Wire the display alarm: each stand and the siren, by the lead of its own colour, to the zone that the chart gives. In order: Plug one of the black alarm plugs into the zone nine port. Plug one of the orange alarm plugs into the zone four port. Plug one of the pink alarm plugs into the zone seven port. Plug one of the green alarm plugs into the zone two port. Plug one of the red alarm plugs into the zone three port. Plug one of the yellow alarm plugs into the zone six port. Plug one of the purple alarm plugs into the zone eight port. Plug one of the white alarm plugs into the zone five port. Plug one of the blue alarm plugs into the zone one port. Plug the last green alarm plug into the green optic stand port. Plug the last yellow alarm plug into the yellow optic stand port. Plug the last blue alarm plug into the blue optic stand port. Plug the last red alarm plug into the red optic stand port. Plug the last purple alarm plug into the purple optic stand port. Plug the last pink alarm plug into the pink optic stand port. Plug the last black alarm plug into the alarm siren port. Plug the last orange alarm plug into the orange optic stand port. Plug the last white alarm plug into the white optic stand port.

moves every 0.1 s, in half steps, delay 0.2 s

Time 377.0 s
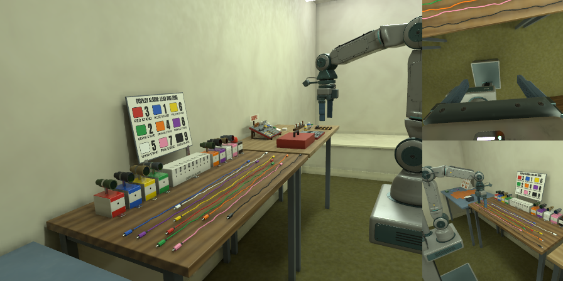C511 R621541562500600500557500582110e669468489

hold
B503500500
B511500501
B523500501
B535500502
B545500502
B552500502
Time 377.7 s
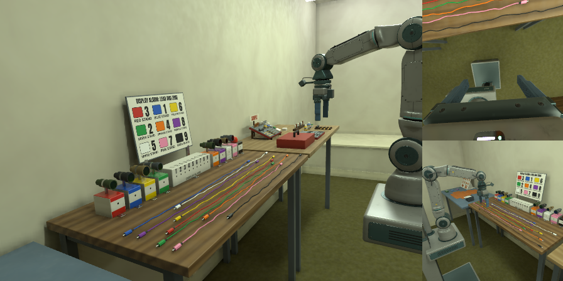C511 R615541566499600501557500582110e666468492

B559500503
B563500503
B566500504
B566500504
B565500504
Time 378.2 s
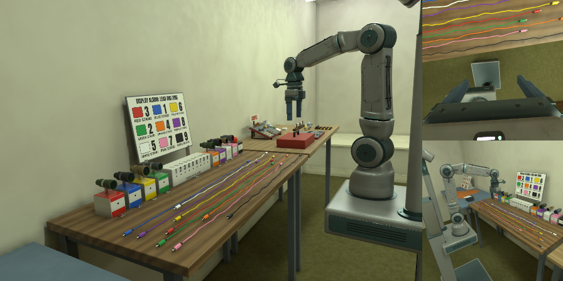C511 R589541583500600500557500582110e642468509

B560500503
B554500503
B547500502
B538500502
B527500501
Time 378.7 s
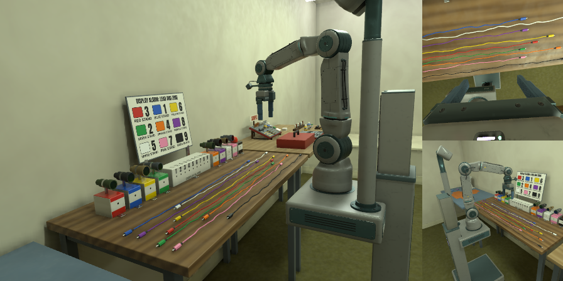C511 R561541601500600500556500583110e614468528

B515500501
hold
hold
hold
hold
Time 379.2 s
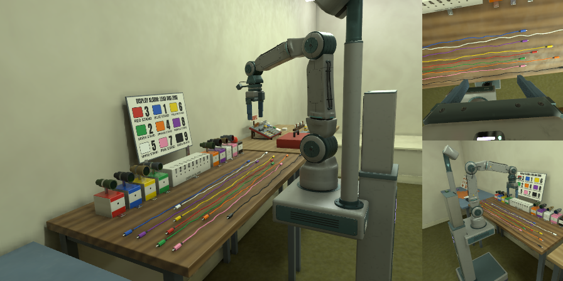C511 R553541606500600500555500583110e603468535

hold
hold
R484500486500500500460
R463500471500500500460
R438500452500498500460
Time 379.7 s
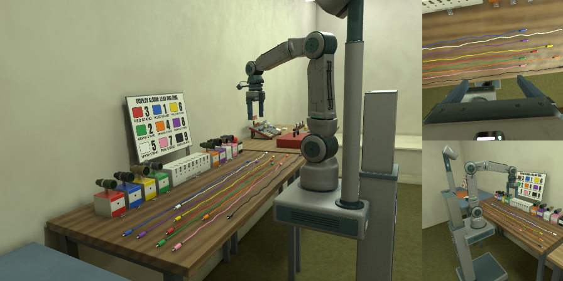C511 R553541606500600500555500583109e604468535

R418500436500496500460
R405500425501486503460
R400500422502474505488
R401500420502464505500
R401500420502460507500
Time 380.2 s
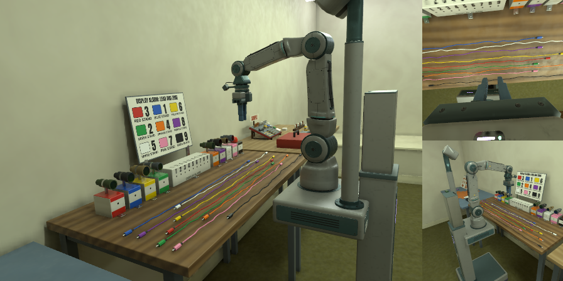C511 R532541590499600501549500587019e602468535

R405506413500458506500
R418512407499456508500
R444530398501454509500
R472544391501452509500
R496556387499450508500
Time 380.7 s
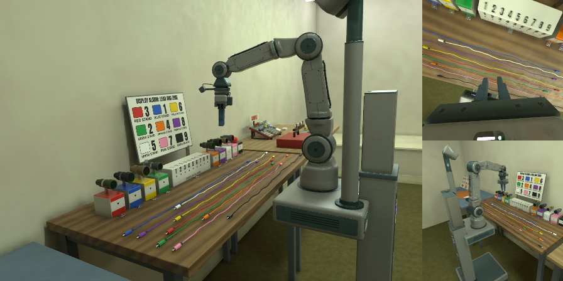C511 R508543566493600501512500599019e594469537

R508560389497450509500
R514562391497450509500
R515562389497450508500
R513562388496450507500
R513562388496450507500
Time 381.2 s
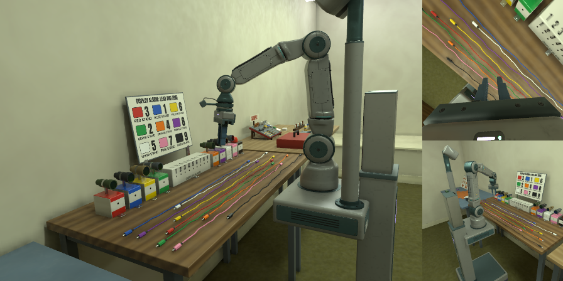C511 R508559535486599495466500594019e598469532

R513562388496454507500
R513562388494456506500
R510566389494458504500
R508570395494462504500
R502574408495468502500
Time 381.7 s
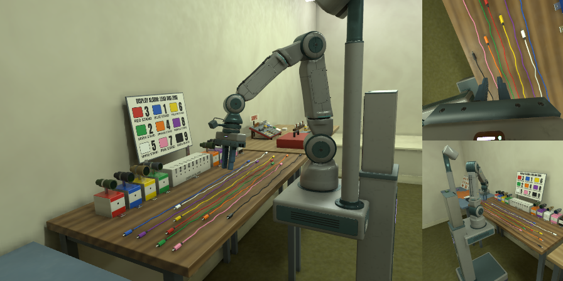C511 R511576505484598485429499570019e592469532

R496572425495474502500
R492558449496484501500
R493540470497494501500
R496524486
R498514493
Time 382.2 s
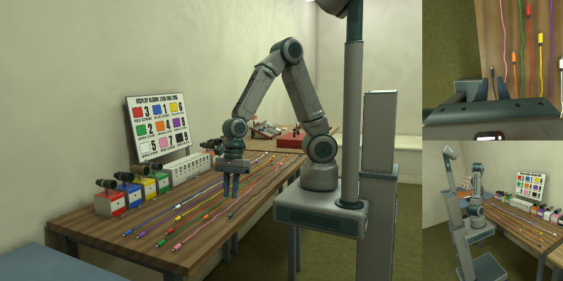C511 R511594484487597478414500551019e572474531

R497506497
hold
R499500502
hold
hold
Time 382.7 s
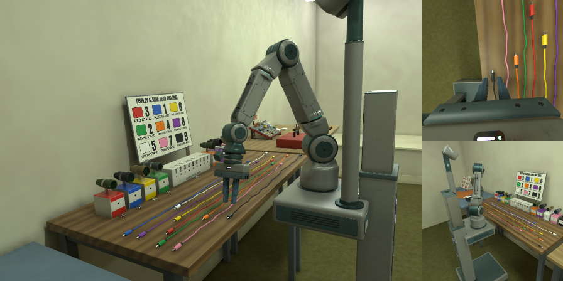C511 R510597483487597478414500551019e568476530

hold
R501522498
R499544497
R499554497
R500548500
R502534501
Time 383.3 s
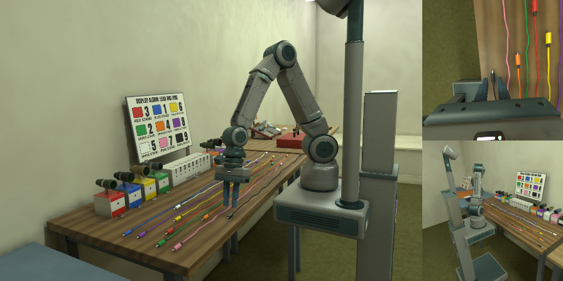C511 R510602483487597478414500552019e564477529

R502520501
hold
R500502500
hold
hold
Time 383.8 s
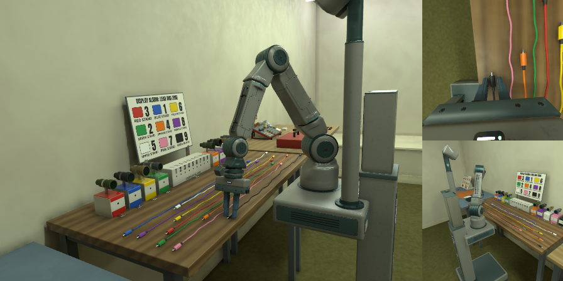C511 R510609482486597478414500552019e557480527

hold
R500502500501500498480
hold
R500502500500500500500
hold
R499490502
R495470502
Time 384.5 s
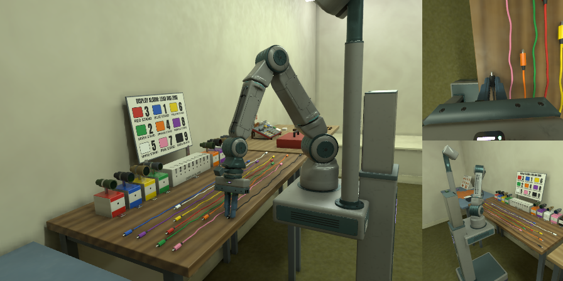C511 R510609483487597478414500552011e557481527

R489440507
R480410514
R470392526500504500500
R462390538500514500500
R450398553500524500500
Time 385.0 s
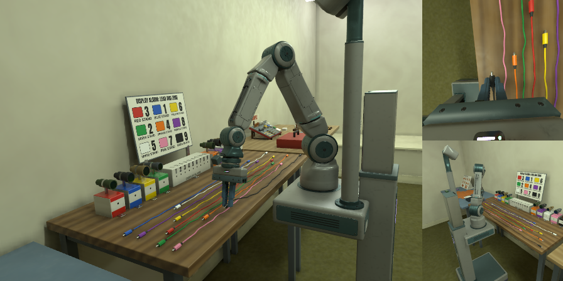C511 R507597484486597478414500552011e566476531

R439412568501532498500
R432428582501536498500
R427444591500538500500
R423454596499542502500
R422460598500546500500
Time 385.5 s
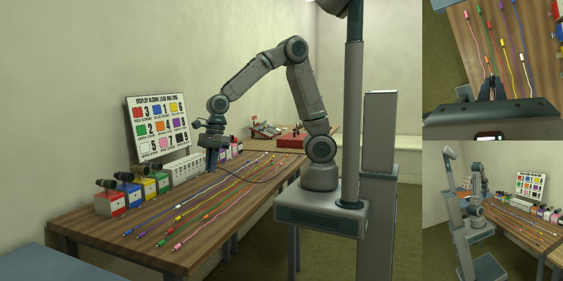C511 R493572500483597482429500570011e577472534

R425464601502548501500
R432466606502548501500
R449470614502548501500
R468478624500550500500
R497488628499550502500
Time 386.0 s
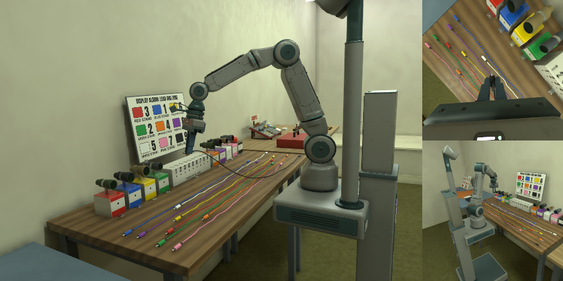C511 R473560527477597491464500593011e570475539

R523498626501548503500
R546506619502546501500
R560514615501544498500
R565516613501544498500
R566518611500542500500
